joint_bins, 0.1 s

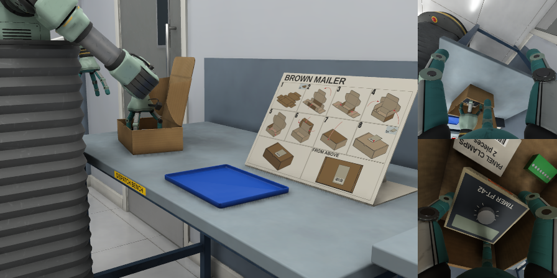R joints 49 3 -70 82 88 -121 -57, 448 48 829, 0 0 -100, -98 22 0, 119, tips 0 -67 148, 60 33 147, -58 33 147. L joints 22 63 -19 118 116 -122 -46, 387 380 959, 6 -13 -99, 55 83 -8, 142, tips 0 82 147, 71 -41 147, -72 -41 146. Torso joints 456. Base. Camera -212 -1356 1125, 55 81 -20, 83 -56 0

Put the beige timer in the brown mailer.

128 128 128 128 128 128 128 186 128 128 128 128 128 128 128 128 128 128 128 128 128 128 128 128 255 128 128 128 128 128 128 128 128 128 128 128 128 128
